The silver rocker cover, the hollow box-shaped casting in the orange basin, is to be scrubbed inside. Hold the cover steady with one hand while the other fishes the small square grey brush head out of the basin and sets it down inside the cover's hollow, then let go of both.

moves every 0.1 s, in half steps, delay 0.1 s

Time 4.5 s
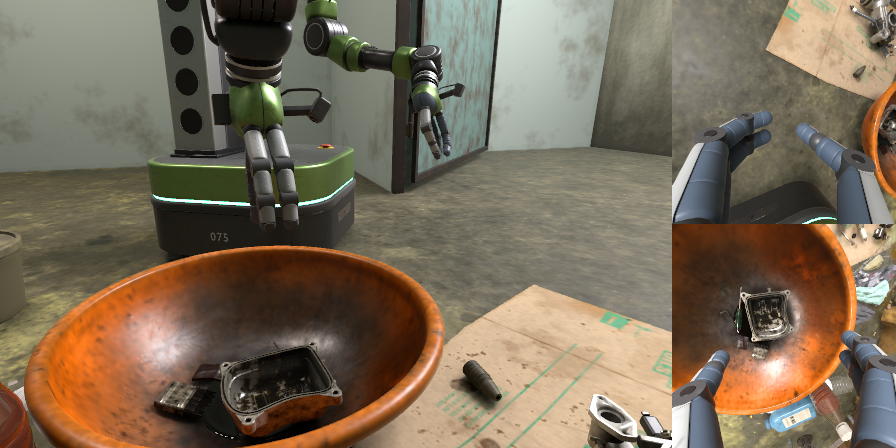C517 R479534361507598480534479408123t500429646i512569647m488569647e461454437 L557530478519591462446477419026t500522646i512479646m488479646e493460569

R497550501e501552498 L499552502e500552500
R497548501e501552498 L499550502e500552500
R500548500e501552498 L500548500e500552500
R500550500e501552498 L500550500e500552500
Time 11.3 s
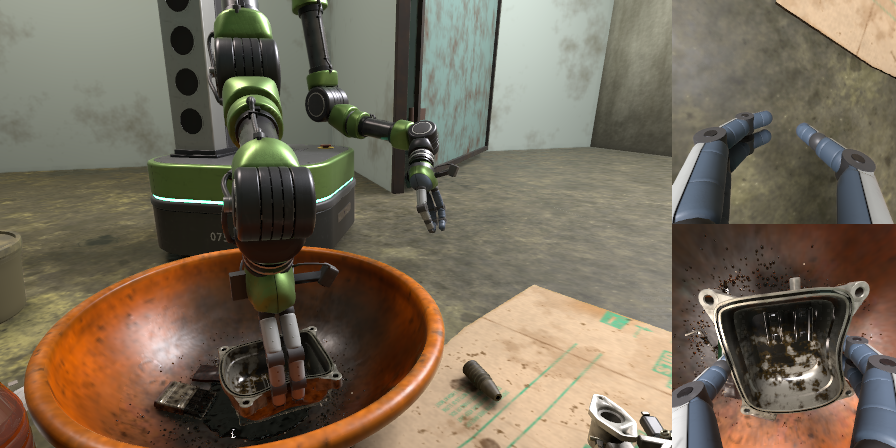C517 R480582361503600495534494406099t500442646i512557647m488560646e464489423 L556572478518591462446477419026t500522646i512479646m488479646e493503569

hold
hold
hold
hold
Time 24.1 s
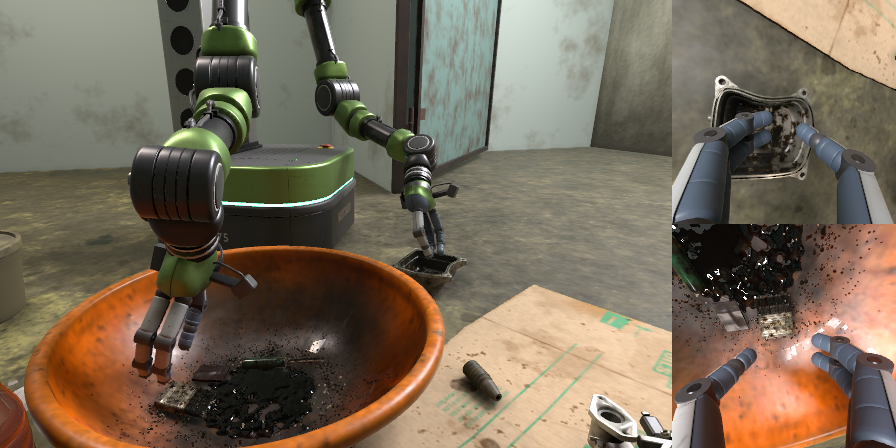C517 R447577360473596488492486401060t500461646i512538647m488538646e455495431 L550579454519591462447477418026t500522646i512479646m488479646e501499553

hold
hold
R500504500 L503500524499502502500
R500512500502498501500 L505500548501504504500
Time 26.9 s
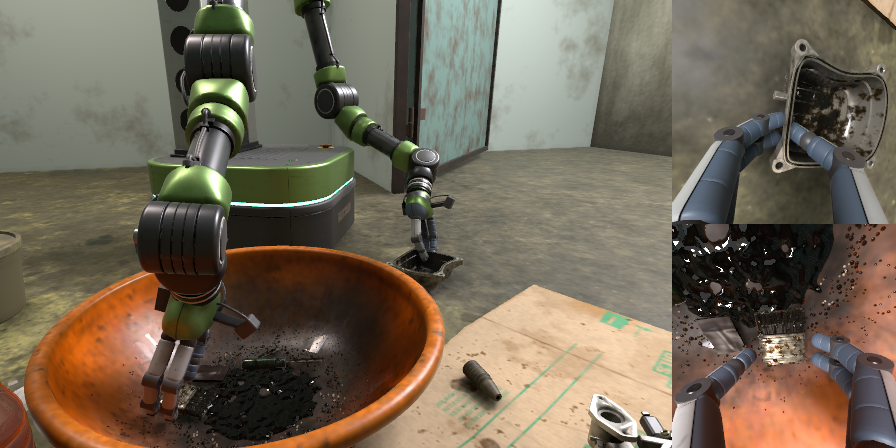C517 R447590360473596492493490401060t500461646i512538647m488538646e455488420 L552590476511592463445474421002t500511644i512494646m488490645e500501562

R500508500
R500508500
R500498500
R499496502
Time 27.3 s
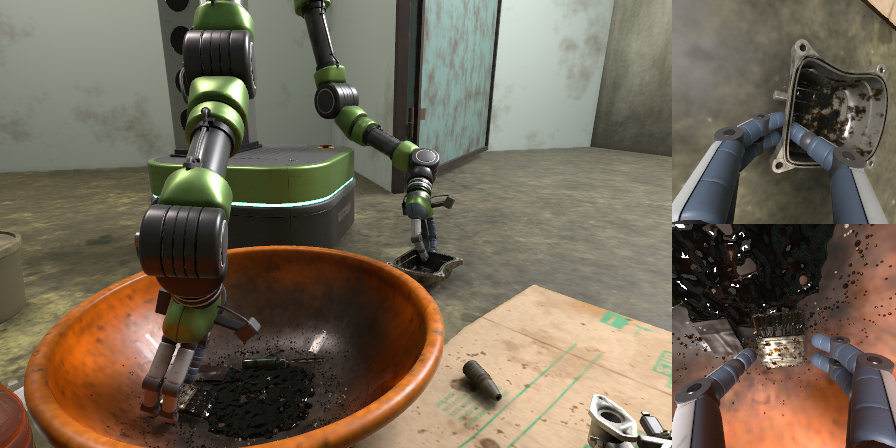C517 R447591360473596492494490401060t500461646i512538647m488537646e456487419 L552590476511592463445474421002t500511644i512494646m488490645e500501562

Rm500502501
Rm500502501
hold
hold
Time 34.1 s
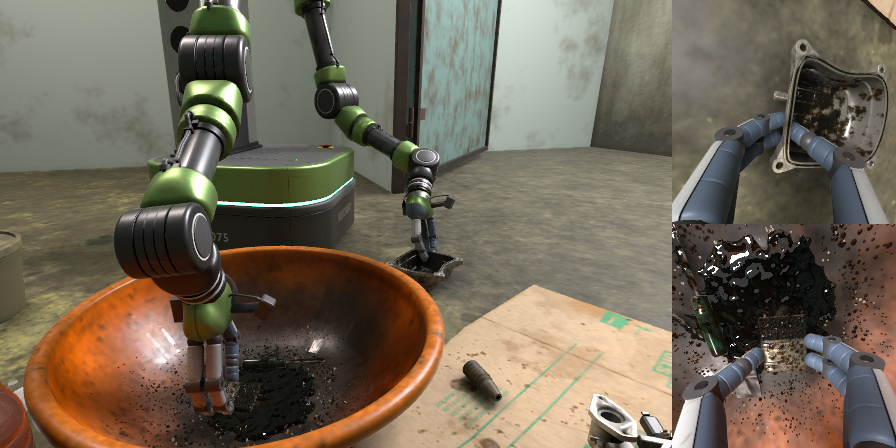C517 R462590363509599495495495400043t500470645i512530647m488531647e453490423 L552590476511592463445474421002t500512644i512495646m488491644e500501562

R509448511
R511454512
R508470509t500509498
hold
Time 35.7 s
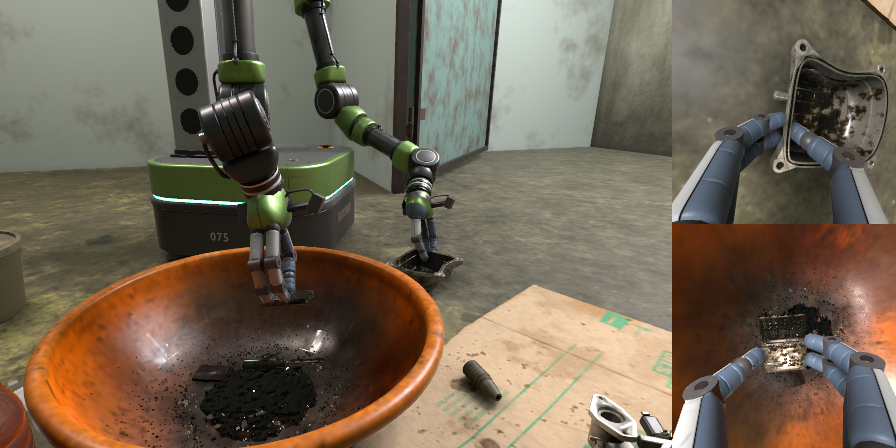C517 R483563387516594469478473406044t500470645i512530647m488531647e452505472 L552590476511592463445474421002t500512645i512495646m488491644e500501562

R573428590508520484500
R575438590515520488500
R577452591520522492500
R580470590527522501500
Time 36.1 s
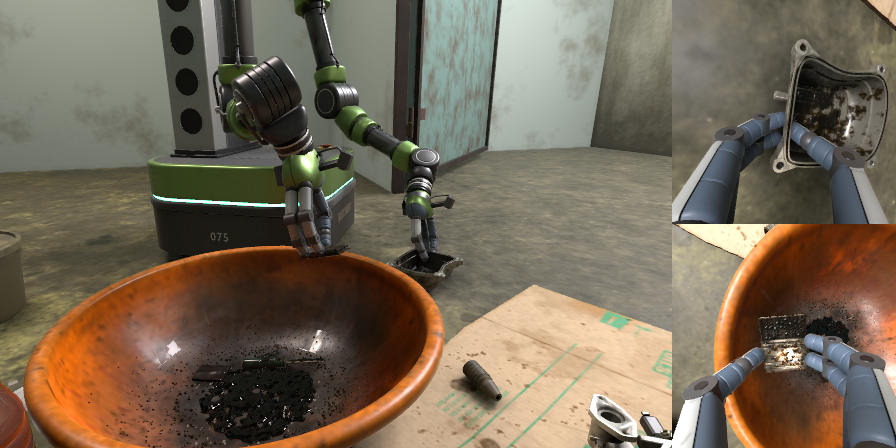C517 R495552402519594473464481409044t500470645i512530647m488531647e448505481 L552590476511592463445474421002t500512645i512495646m488491644e500501562

R580484590534520507500
R580494588535520514500
R578504587532520517500
R578520587523522514500
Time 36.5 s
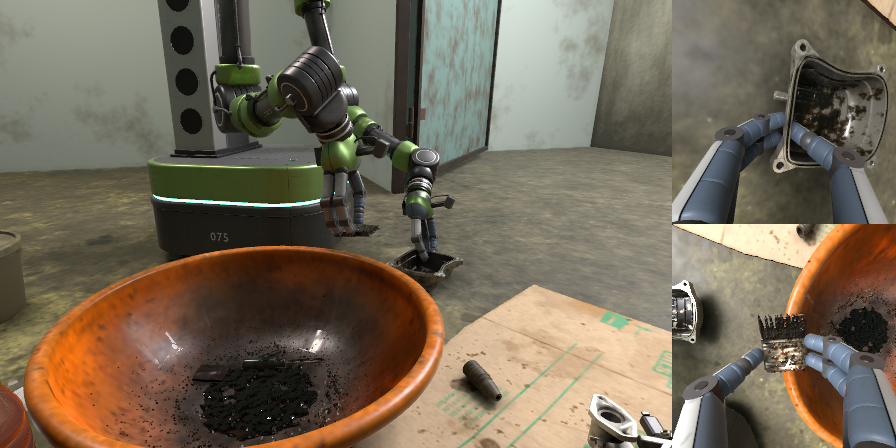C517 R509551417510599489454495411044t500470645i512530647m488531647e448505479 L552590476511592463445474421002t500512645i512495646m488491644e500501562

R580536590513522506500
R579552592508522503500
R579560592504524499500
R577566591503524499500
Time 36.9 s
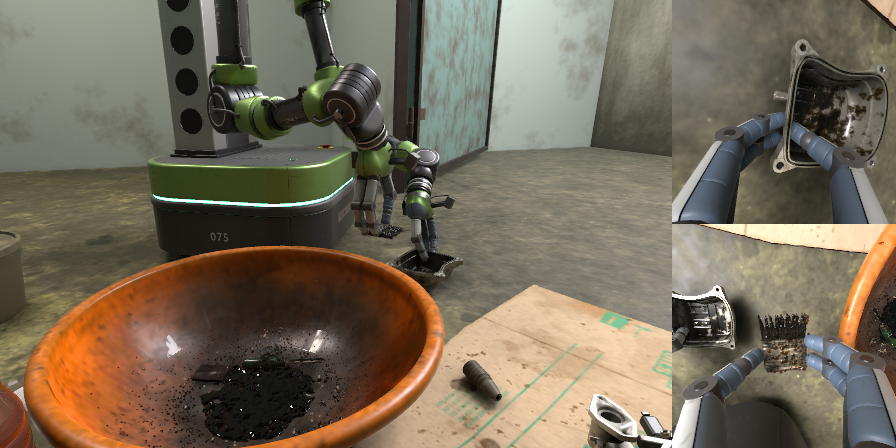C517 R522558433504600494443498418044t500470645i512530647m488531647e445505479 L552590476511592463445474421002t500512645i512495646m488491644e500501562

R577568591503524499500
R575570590501524498500
R576570589501524498500
R573570585501522498500 Lm500508496
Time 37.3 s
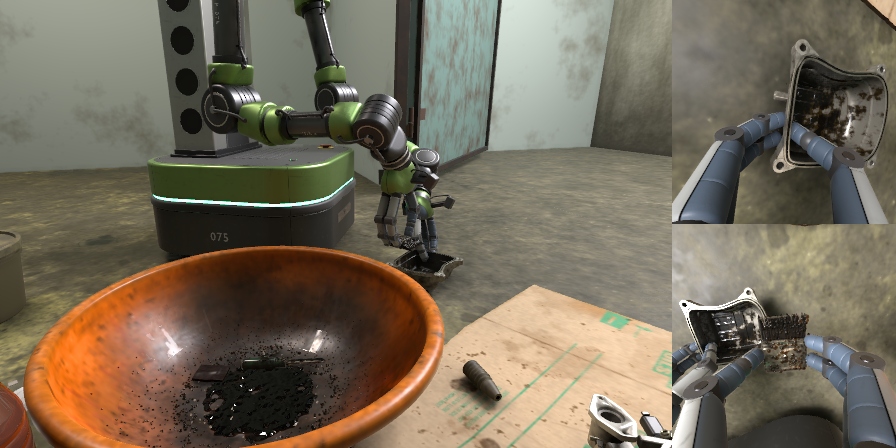C517 R535570448503600494432498427044t500470645i512530647m488531647e444505477 L552590476511592463445474421002t500512645i512495646m488491644e500501562

R569570578503522499500
R556572561501520498500
R540574543501516498500
R523572525501510498500
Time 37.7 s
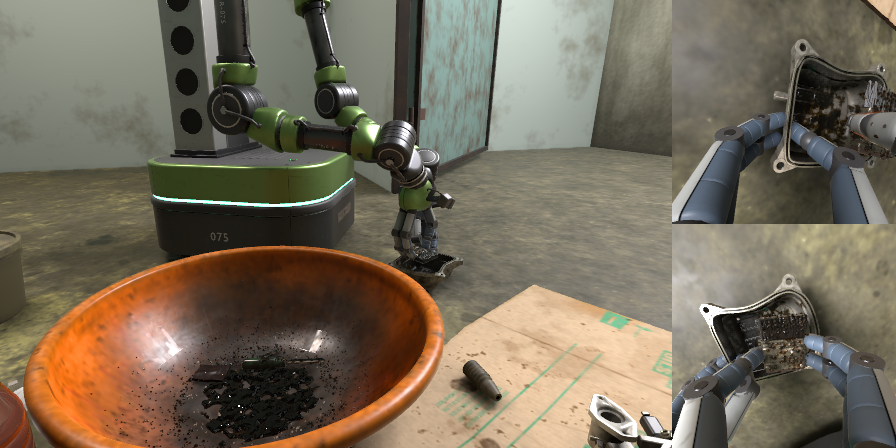C517 R544582459502600494424498435044t500470645i512530647m488531647e449505474 L552590476511592463445474421002t500512645i512495646m488491644e500501562

R513564511
R505550504
R502536501
R500522500
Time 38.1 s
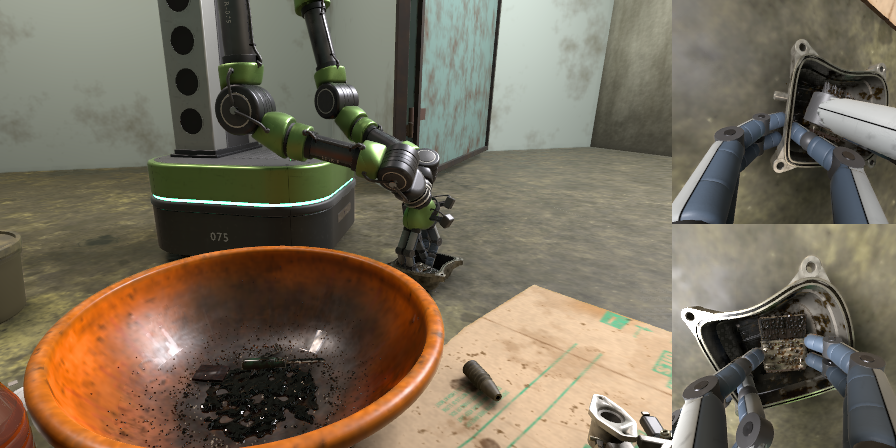C517 R546591461503600495423499437044t500470645i512530647m488531647e453505473 L552590476511592463445474421002t500512645i512495646m488491644e500501562

hold
hold
hold
Rt500510498i500492499
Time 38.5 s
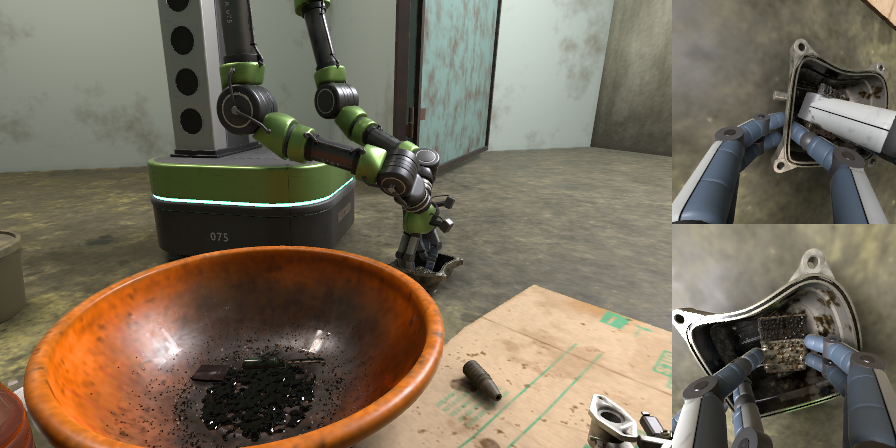C517 R546592461503600495423499437044t500470645i512530646m488531647e453505473 L552590476511592463445474421002t500512645i512495646m488491644e500501562

R498500499t500505499i500496499m500496499
Rt500499500i500501500m500501500
Rt500498500i500502500m500502500
R500498500t500497500i500503500m500503500 Lt500494498i500508496m500505497
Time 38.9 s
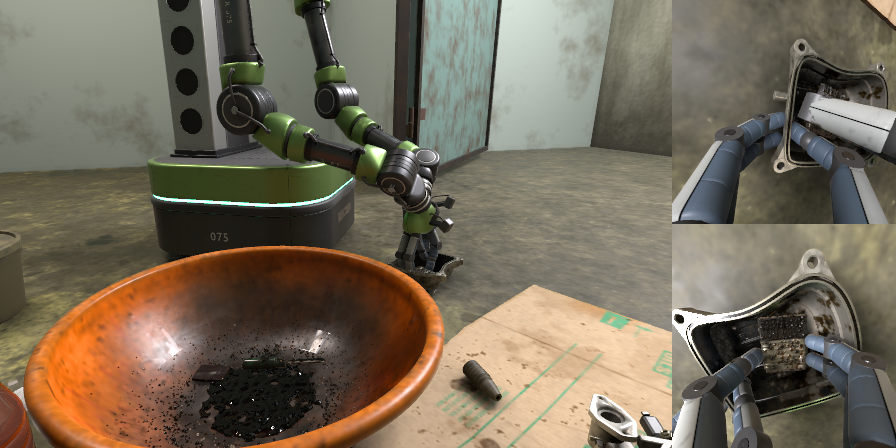C517 R546592461503600495423499437047t500468645i512532646m488532647e453505473 L552590476511592462445474421002t500512645i512495646m488491644e500501562

R500490500t500497500i500504500m500504500 Lt500498499i500503499m500502499
R500480500t500497500 Lt500501500i500499500m500499500
R497464501i500502500 Lt500502500i500498500m500498500
R497452501t500498500 Lt500503500i500497500m500497500
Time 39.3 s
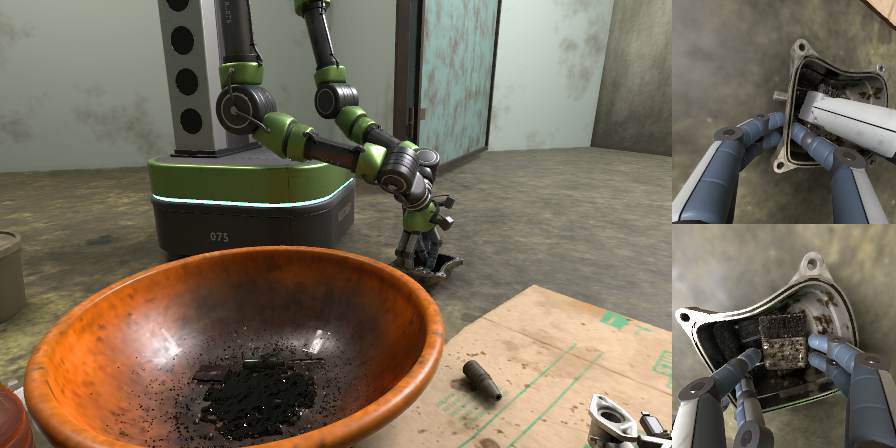C517 R546590461503600495423499437053t500465645i512535646m488535647e452505473 L552590476511592462445474421005t500514645i512493646m488490644e500501562

R499442502 Lt500504500i500496500m500496500
R501440503500498500500t500495500i500504500m500504500 L499496502t500506500i500488500m500492501
R502448501500488500500t500487500i500512500m500512500 L501480504m500494502
R502464501500478500500t500480500i500520500m500520500 L503460509m500495502
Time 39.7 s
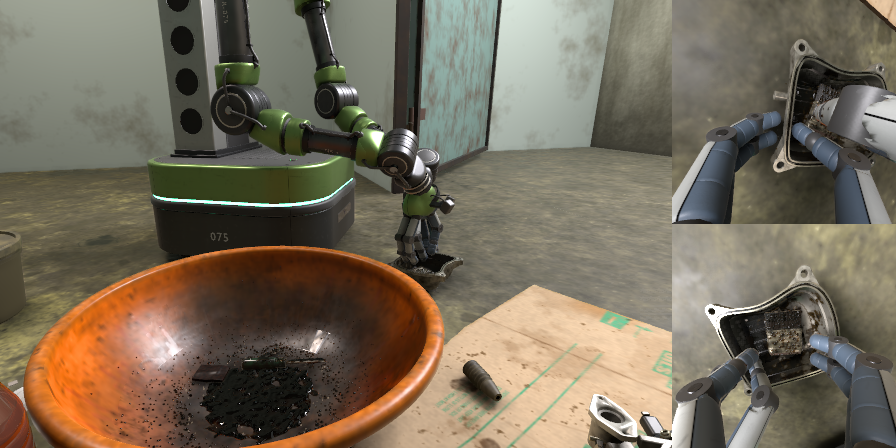C517 R546580461503600495424499435064t500459645i512540646m488540647e449505474 L552589477511592463445474421019t500519645i512484646m488483645e500501562

R502478501499466502500t500476500i500525500m500524500 L508440528
R502488501499458502500t500481501m500519500 L515430551t500501501
R502492501499454502500t500485500i500515500m500515500 L520436578
R502494501499452502500 L525446595
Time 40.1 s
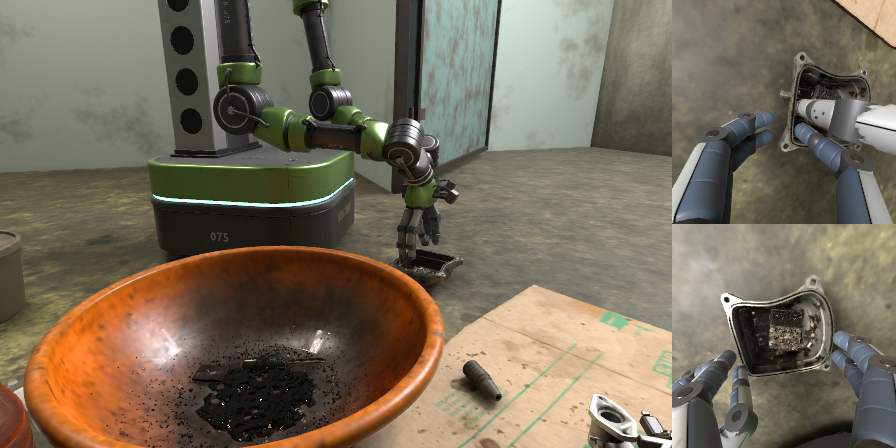C517 R546578461504600495440498420115t500433646i512565647m488566647e452505473 L555578484511592462444474421023t500521646i512481646m488481646e494503569

R500496500499452502500 L526456599m500499500
R502496501499452502500 L524462592
R502496501499454502500 L521468581
R502496501499452502500 L518474567
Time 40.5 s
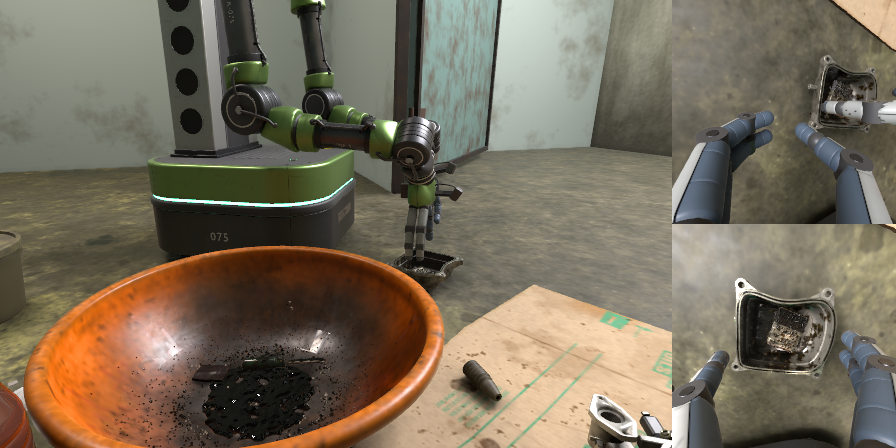C517 R546577461504600496465497407124t500429646i512570647m488570647e457505472 L559572500511592462445474421024t500521646i512480646m488480646e489504575

R502496501499452502500 L513484544
R500498500499452502500
R502498501499454502500 L502496507
R502500501499454502500
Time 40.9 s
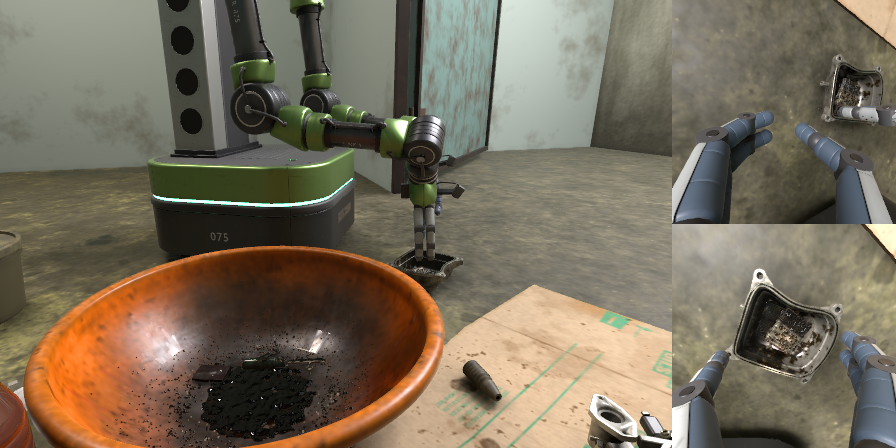C517 R547577461504600496492497400124t500429646i512570647m488570647e462504470 L560570505511592462445474421024t500521646i512480646m488480646e488505576

R502500501499452502500
R502500501499452504500
R502500501499452504500
R502500501499452502500
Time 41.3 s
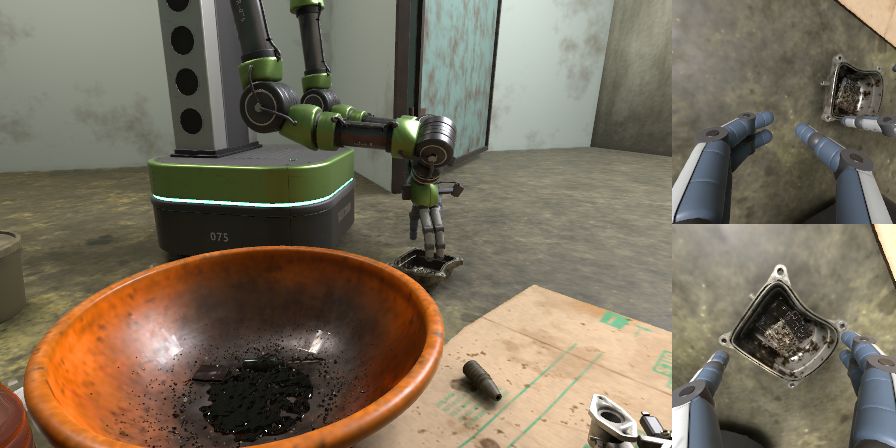C517 R547577461504600497520496402124t500429646i512570647m488570647e467503469 L560570505511592463445474421024t500521646i512480646m488480646e488505576

R502502501499452502500
R502502501499454502500
R501502503499454502500
R502502501499454502500
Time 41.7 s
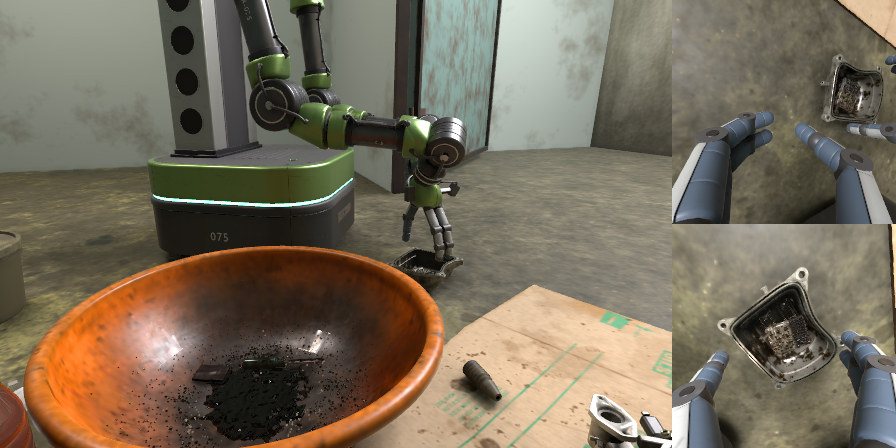C517 R547578462504600498546496411124t500429646i512570647m488570647e472502468 L560570505511592463445474421024t500521646i512480646m488480646e488505576

R502504501499452502500
R502504501497452501500
R502504501496454494500
R499504502496458488500
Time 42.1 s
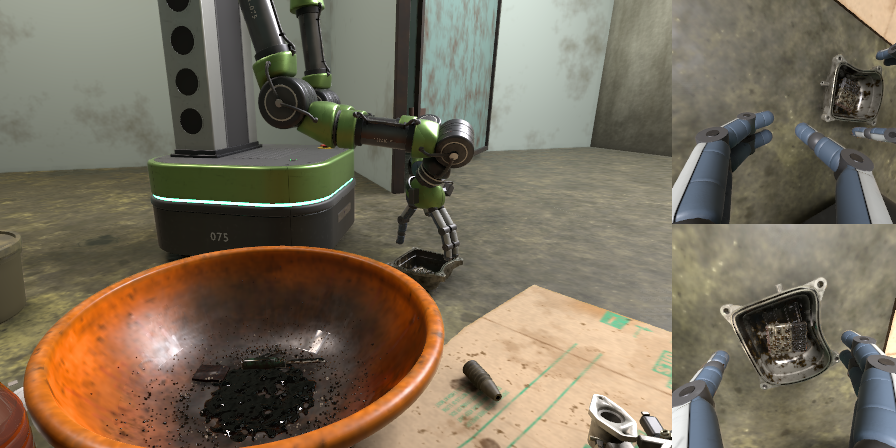C517 R548578462504600498569495428124t500429646i512570647m488570647e476502468 L560570505511592463445474421024t500521646i512480646m488480646e488505576

R499502502497472489500
hold
hold
hold
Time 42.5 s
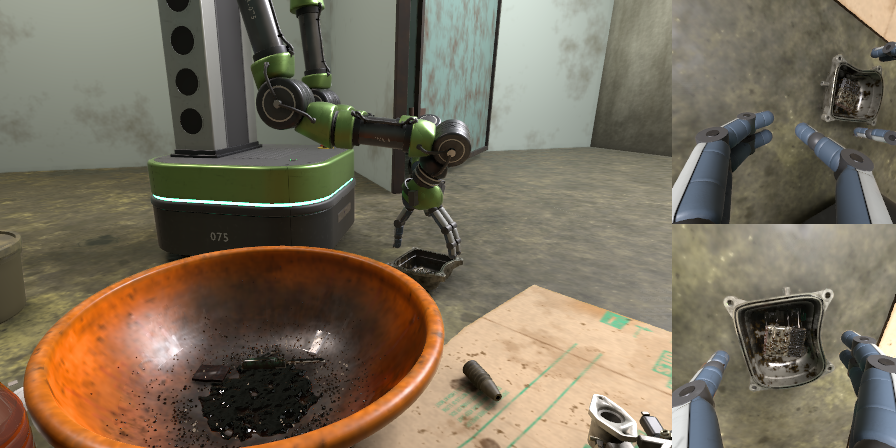C517 R548579462509600498577491437124t500429646i512570647m488570647e474502469 L560570505511592463445474421024t500521646i512480646m488480646e488505576

hold
R501516498501498504500
R499534496501498509500
R501544496501496511500
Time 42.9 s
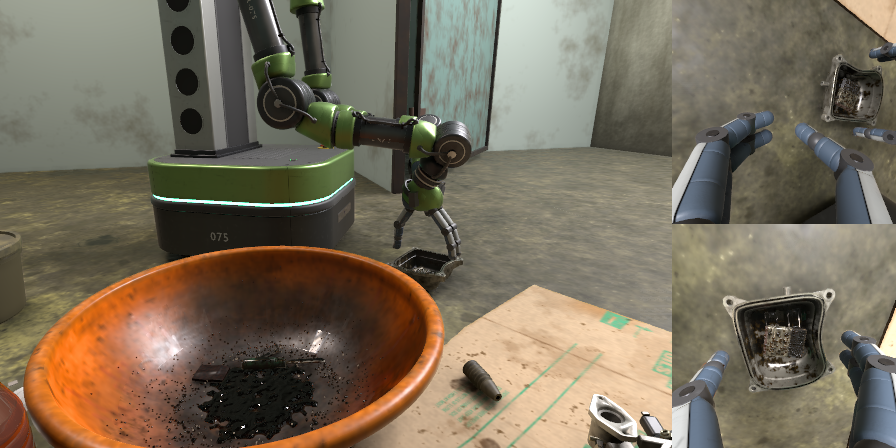C517 R548581462507600498578493437124t500429646i512570647m488570647e476501468 L560570505511592463445474421024t500521646i512480646m488480646e488505576

R501544498501498511500
R500536500500498506500
R500528500
hold
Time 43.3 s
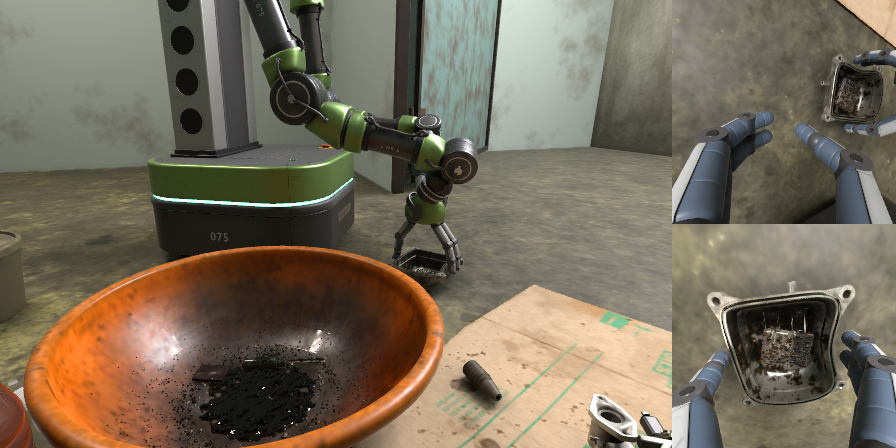C517 R548588461503600498579497438124t500429646i512570647m488570647e482500467 L560570505511592463445474421024t500521646i512480646m488480646e488505576

R500508500
R500502500
Rt500504500i500496500m500497500
Rt500512500i500489500m500489500
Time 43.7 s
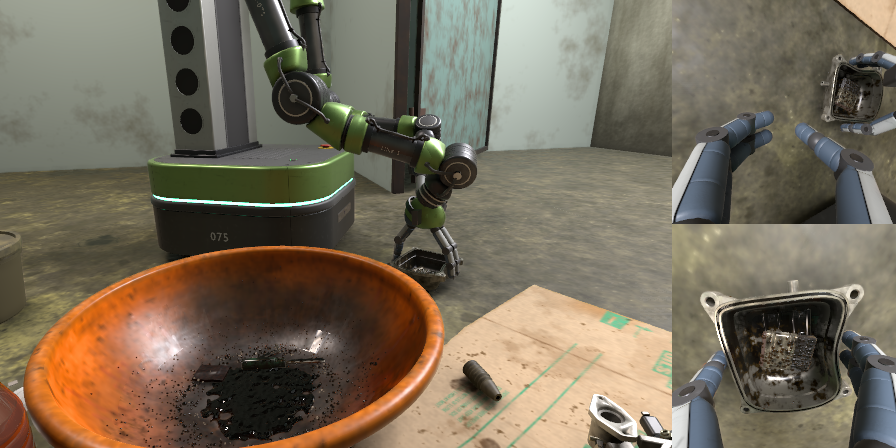C517 R548589461503600498579497438121t500430646i512569647m488569647e482500467 L560570505511592463445474421024t500521646i512480646m488480646e488505576

Rt500512500i500489500
Rt500510499i500490499m500490499
Rt500501500i500501500m500501500
Rt500507502i500496502m500495502
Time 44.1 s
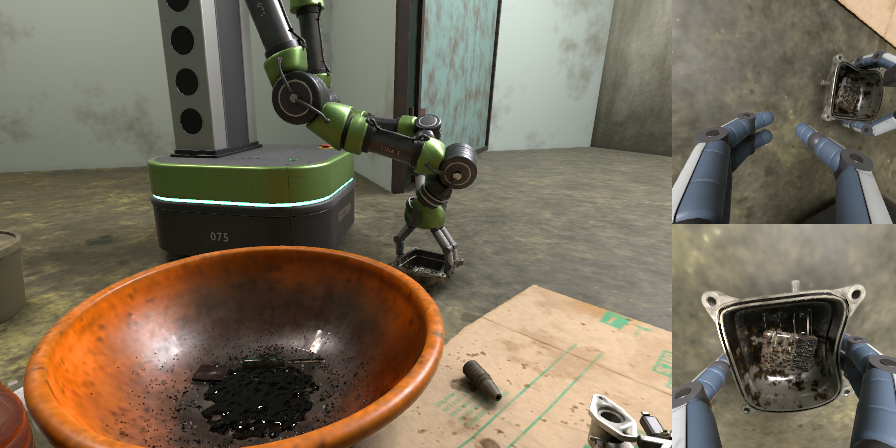C517 R548590461503600498579497438103t500440645i512559646m488561647e482500467 L560570505511592463445474421024t500521646i512480646m488480646e488505576

Rt500515503i500490503m500489503
Rt500516502i500488502m500486502
Rt500517501i500485501m500483501
hold
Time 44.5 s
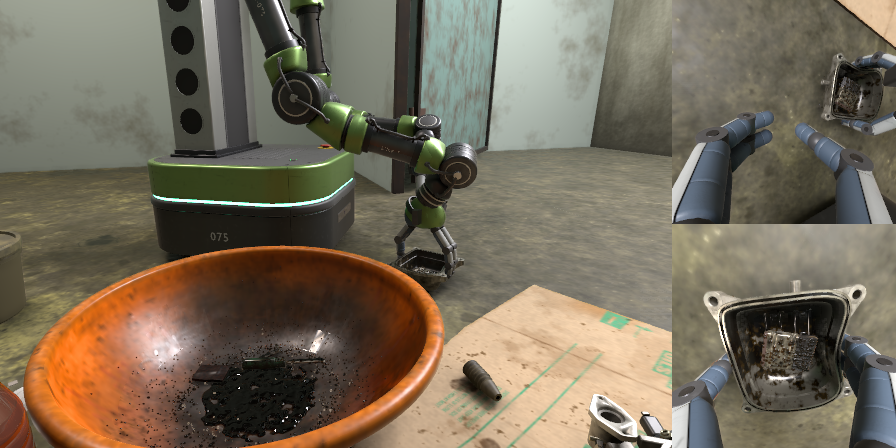C517 R548589461503600498579497438100t500443646i512558648m488561647e482500467 L560570505511592463445474421024t500521646i512480646m488480646e488505576

hold
hold
R500498500
R500494500
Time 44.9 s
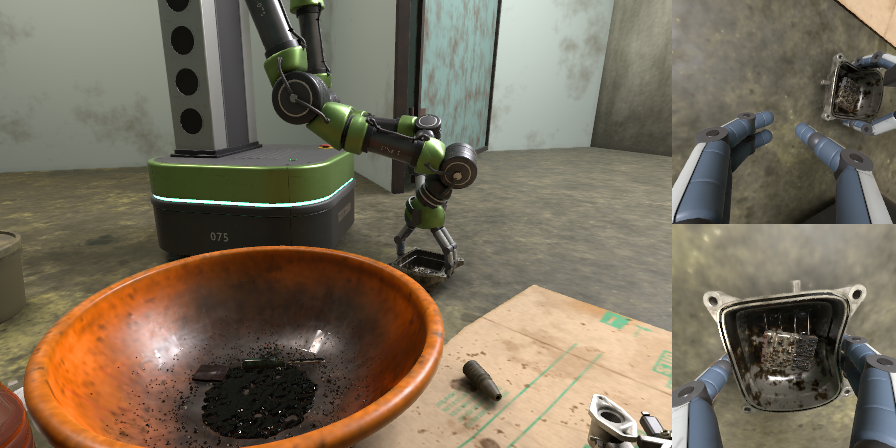C517 R548589461503600498579497438099t500443646i512558647m488560647e482500467 L560570505511592463445474421024t500521646i512480646m488480646e488505576

R500488500
R500478500
R500470500
R500468500
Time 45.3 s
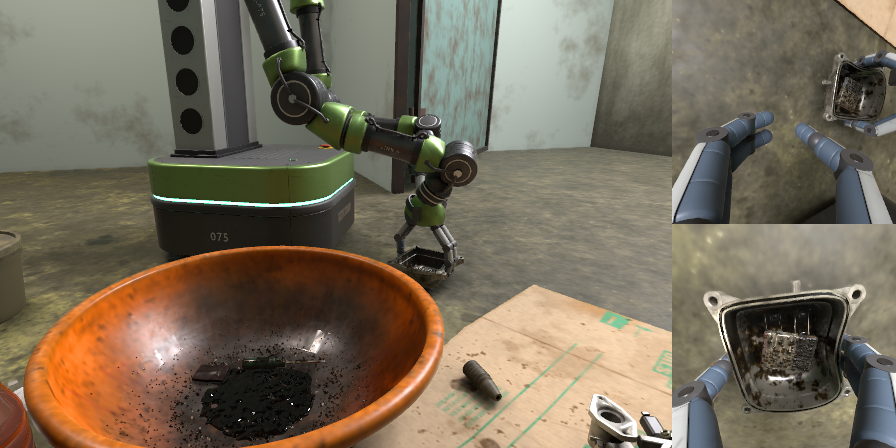C517 R548587461503600498579497438099t500443646i512558648m488560647e481500467 L560570505511592463445474421024t500521646i512480646m488480646e488505576

R500468500
R500476500
hold
hold
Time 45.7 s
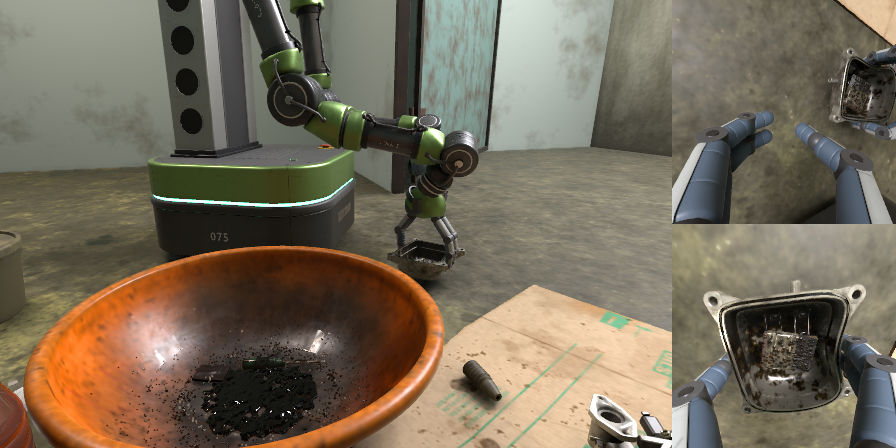C517 R548583461503600498579497438099t500443646i512558648m488560647e480500468 L560570505511592463445474421024t500521646i512480646m488480646e488505576

hold
hold
hold
hold
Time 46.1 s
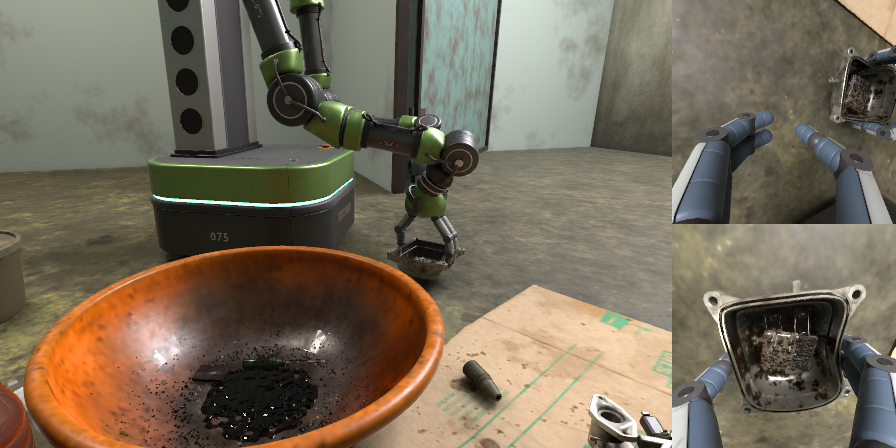C517 R548583461503600498579497438099t500443646i512558648m488560647e480500468 L560570505511592463445474421024t500521646i512480646m488480646e488505576

hold
hold
hold
hold
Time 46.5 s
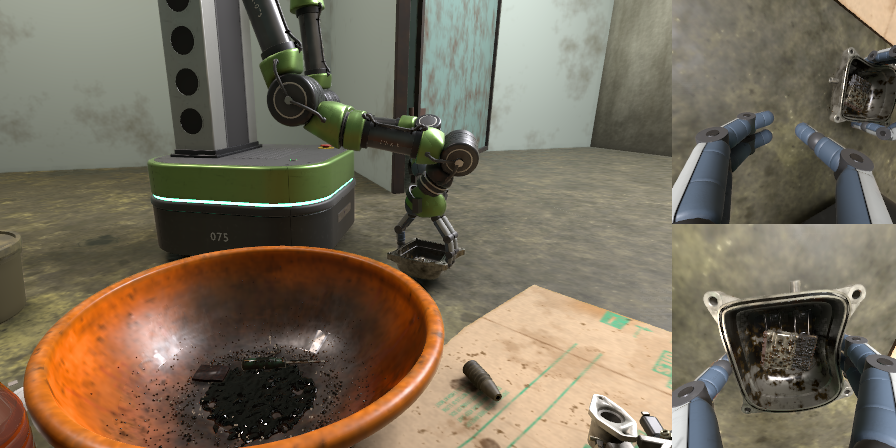C517 R548583461503600498579497438099t500443646i512558648m488560647e480500468 L560570505511592463445474421024t500521646i512480646m488480646e488505576

hold
hold
hold
hold
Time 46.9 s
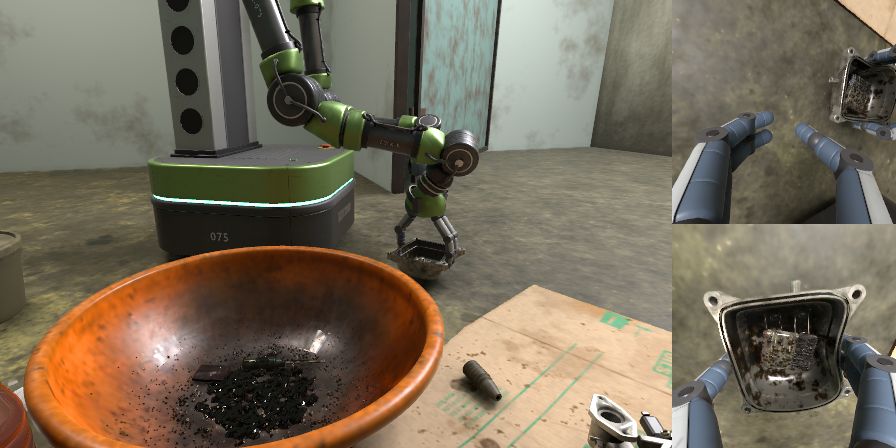C517 R548583461503600498579497438099t500443646i512558648m488560647e480500468 L560570505511592463445474421024t500521646i512480646m488480646e488505576

hold
hold
hold
hold
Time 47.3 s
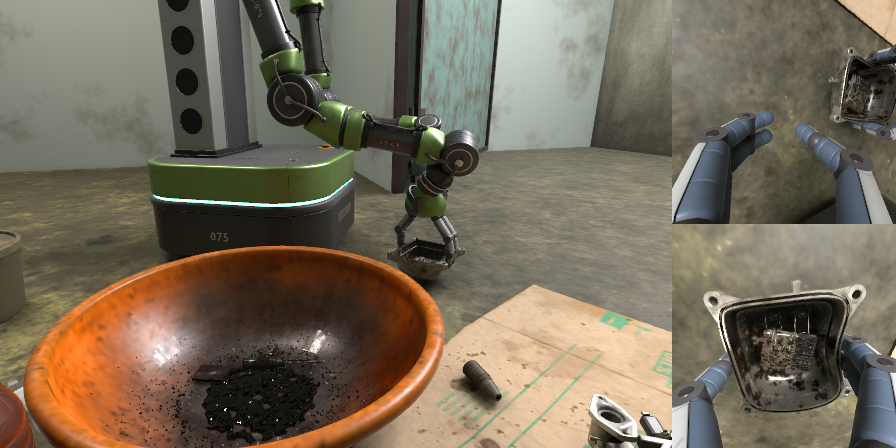C517 R548583461503600498579497438099t500443646i512558648m488560647e480500468 L560570505511592463445474421024t500521646i512480646m488480646e488505576

R491482489499500491500
R481466475496500480500
R467446460493502470500i500487501m500483502
R458432448491506463500
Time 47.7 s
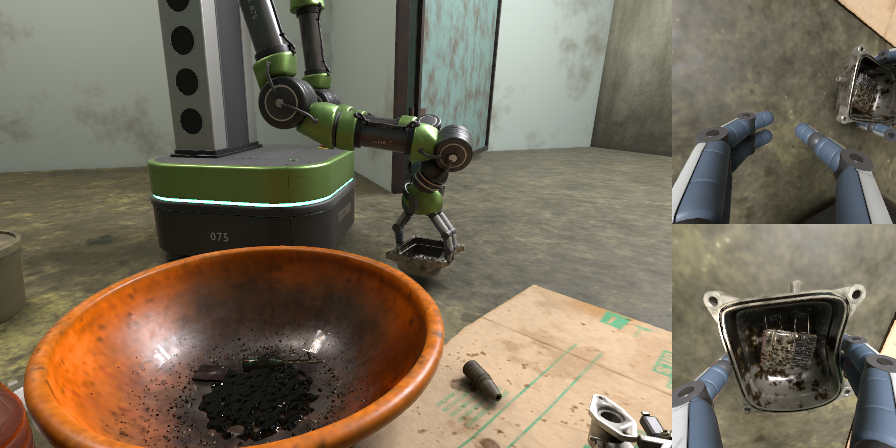C517 R546579458512599497578489438099t500443646i512558648m488560647e471503469 L560570505511592462445474421024t500521646i512480646m488480646e488505576

R451420437489510463500
R447410432489512465500
R446404427485514468500
R444402427483514469500
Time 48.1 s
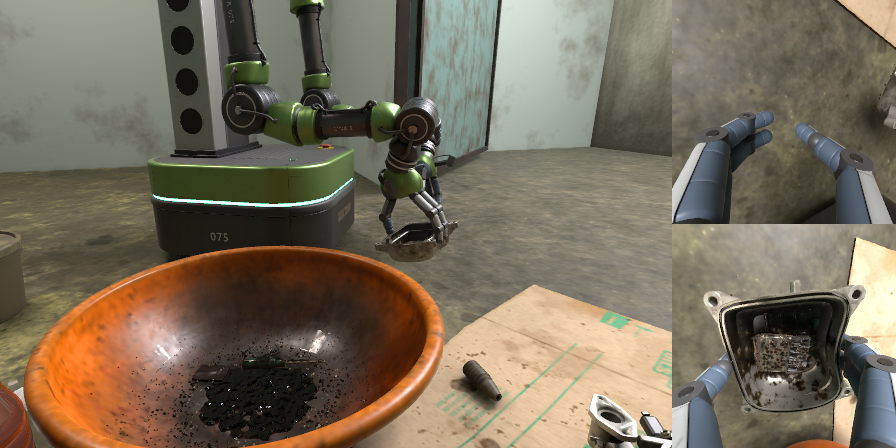C517 R537565447532594490570469435099t500443646i512558647m488560647e452505473 L560570505511592462445474421024t500521646i512480646m488480646e488505576

R445404425482516471500
R443406424481516475500
R441416419479518480500
R436430413478518484500
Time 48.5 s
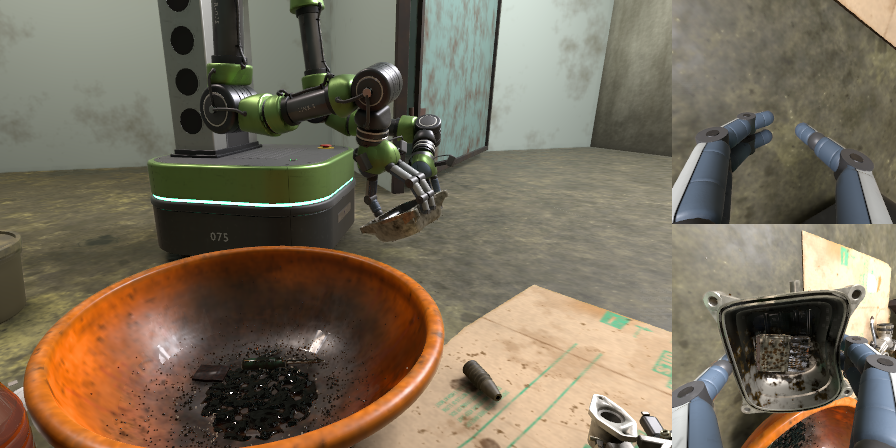C517 R528549433544587477557453433099t500443646i512558647m488560647e441504480 L560570505511592462445474421024t500521646i512480646m488480646e488505576

R432452406479518493500
R429472398481518500500
R428488394484518505500
R426494393487520508500
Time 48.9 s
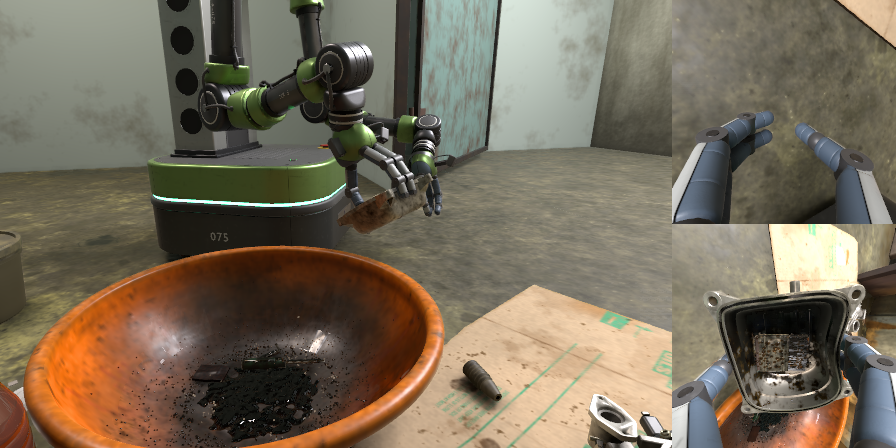C517 R517543416543582463549444433099t500443646i512558647m488560647e441504484 L560570505511592463445474421024t500521646i512480646m488480646e488505576

R427498391488520511500
R427498391490518511500
R427502391492518512500
R429508392496518513500
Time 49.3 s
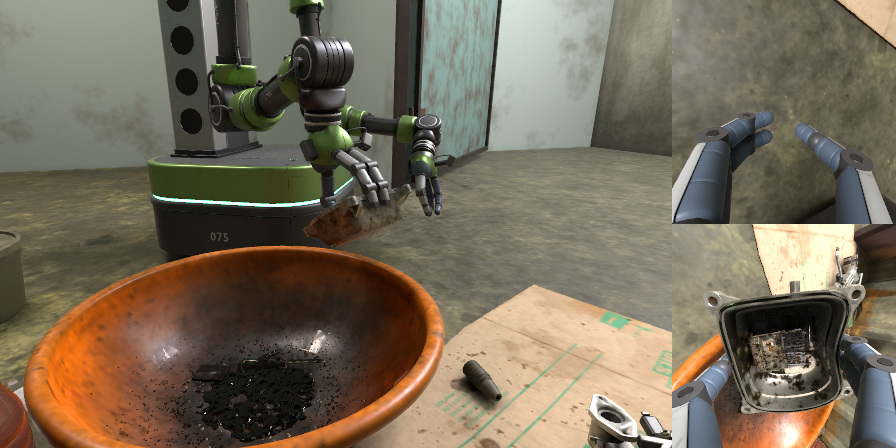C517 R504543398534582454545443431099t500443646i512558647m488560647e446504481 L560570505511592463445474421024t500521646i512480646m488480646e488505576

R431528397502518513500
R436550403508518515500
R443572411516516514500
R449586420523516514500
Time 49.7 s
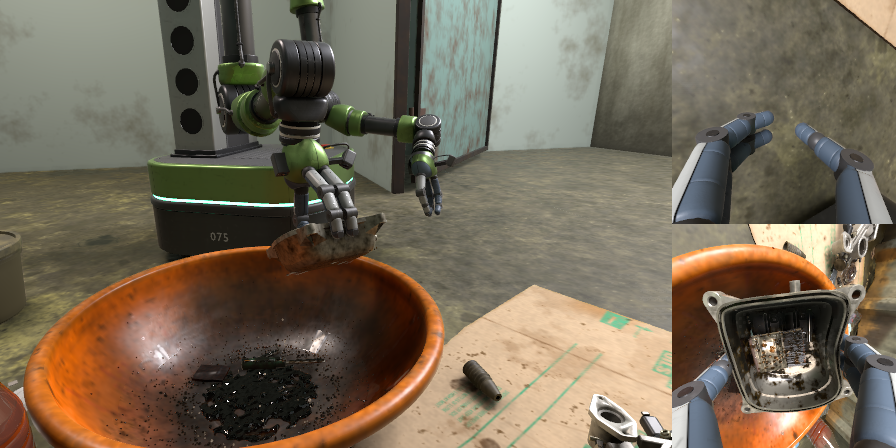C517 R493551381523586455542449425099t500443646i512558647m488560647e452505471 L560570505511592463445474421024t500521646i512480646m488480646e488505576

R455590426529514514500
R456590430533514515500
R460584436537512515500
R465580442540512513500
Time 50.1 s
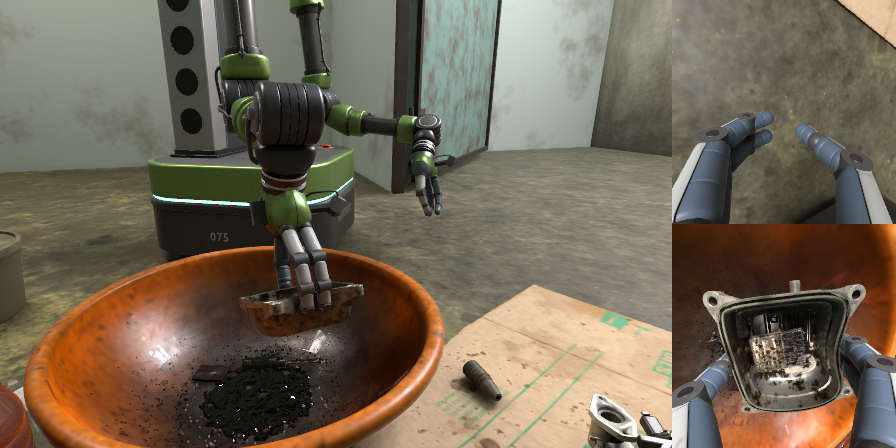C517 R485567369513595471539468414099t500443646i512558647m488560647e458502452 L560570505511592463445474421024t500521646i512480646m488480646e488505576

R470574450540510511500
R475568460537510510500
R483560475527508507500
R489554488515504505500
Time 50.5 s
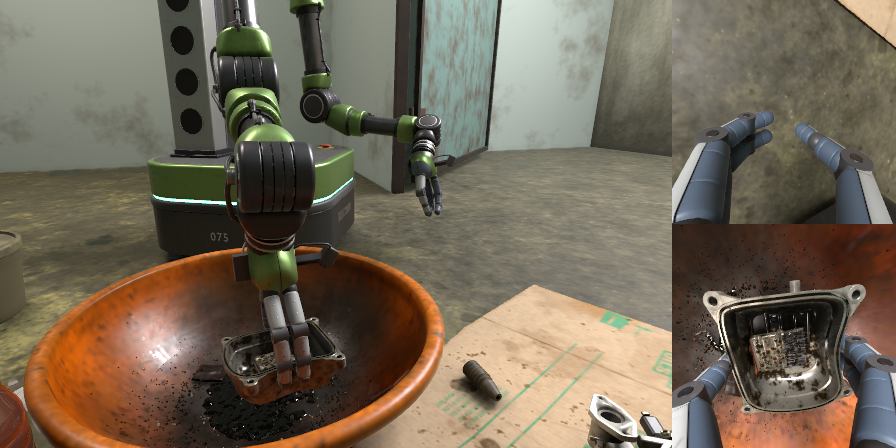C517 R480580362506599492535490407099t500443646i512558647m488560647e463493428 L560570505511592463445474421024t500521646i512480646m488480646e488505576

R495544496
R498534499
R500518500
Rt500519500i500485500m500485501
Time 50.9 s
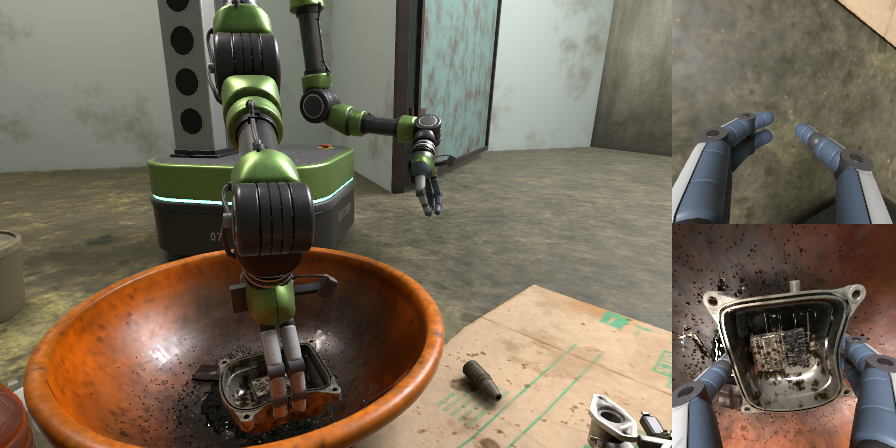C517 R480587361505600495535493407099t500443646i512558647m488560647e465488420 L560570505511592463445474421024t500521646i512480646m488480646e488505576

R500500500
hold
hold
Rt500515501
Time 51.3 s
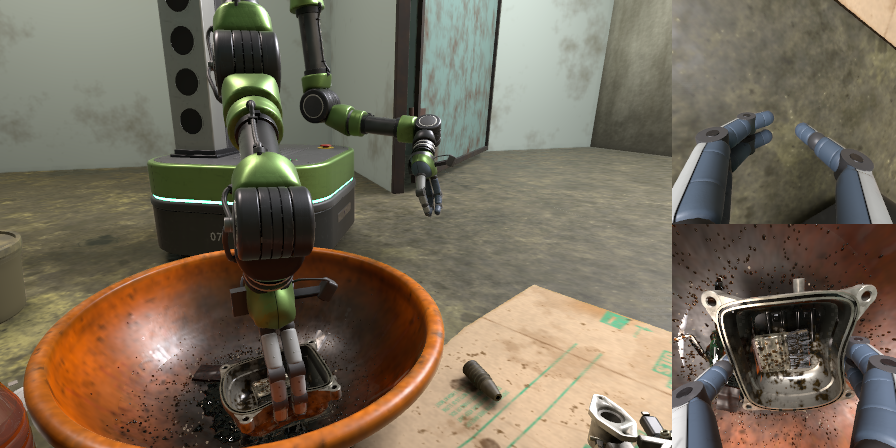C517 R480588361505600494535493407098t500445645i512559647m488561647e465487420 L560570505511592463445474421024t500521646i512480646m488480646e488505576

Rt500514501i500486501m500485501
Rt500513501i500487501m500486501
R500494500t500512501m500487501
Ri500488501
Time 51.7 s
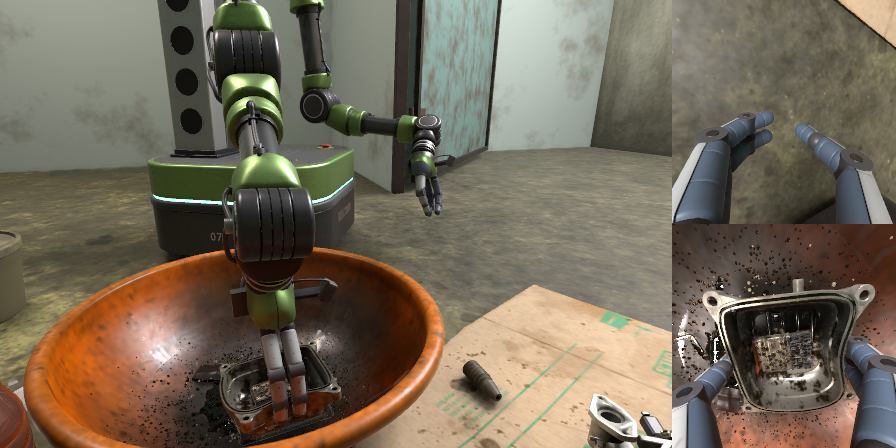C517 R480588361505600494535493407098t500444645i512559647m488561646e465487420 L560570505511592463445474421024t500521646i512480646m488480646e488505576

Rt500511501
Rm500488501
hold
hold
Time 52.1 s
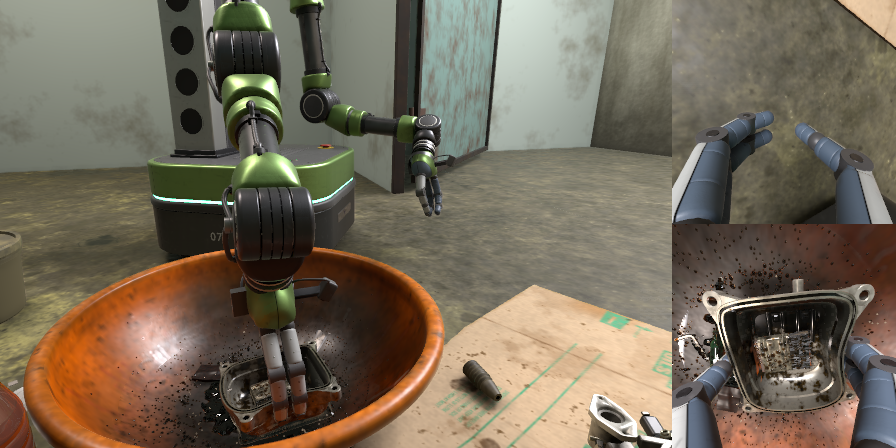C517 R480588361505600494535493407098t500444645i512559647m488561646e465487420 L560570505511592463445474421024t500521646i512480646m488480646e488505576

R500498500
R500502500t500508501i500492501m500491501
R500502500t500503501i500497501m500497501
Rt500499500i500501500m500501500
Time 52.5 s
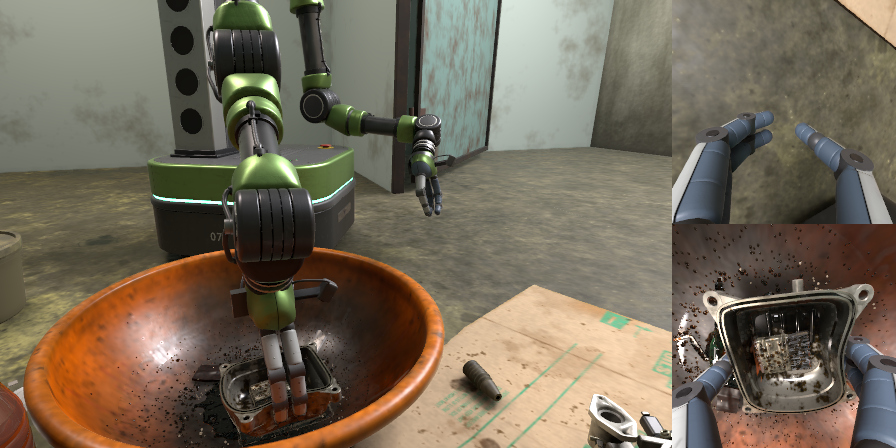C517 R480588361505600494535493407100t500443645i512559647m488561646e465487420 L560570505511592463445474421024t500521646i512480646m488480646e488505576

Rt500498500i500502500m500502500
Rt500497500i500503500m500503500
Rt500496500i500504500m500504500
Rt500488500i500510500m500510500
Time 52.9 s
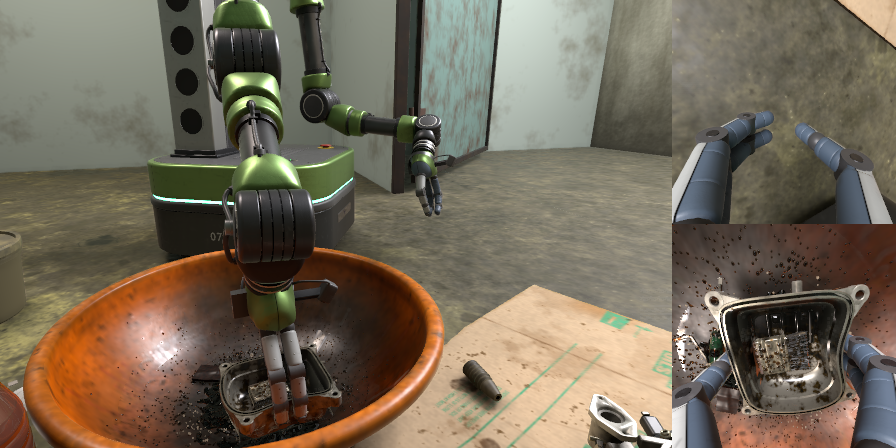C517 R480588361504600494535493407107t500440645i512563647m488565646e465487420 L560570505511592463445474421024t500521646i512480646m488480646e488505576

Ri500507500m500507500
Rm500501500
hold
hold
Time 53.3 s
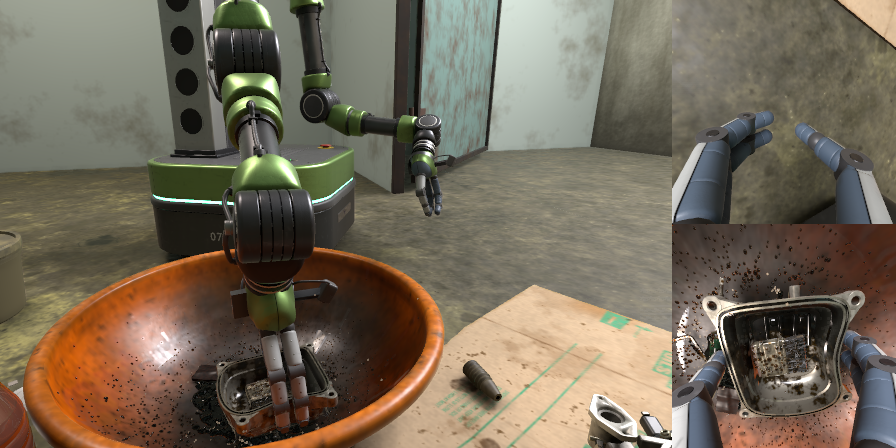C517 R480588361505600494535493407124t500429645i512570647m488570646e465487420 L560570505511592463445474421024t500521646i512480646m488480646e488505576

hold
hold
hold
R500496500
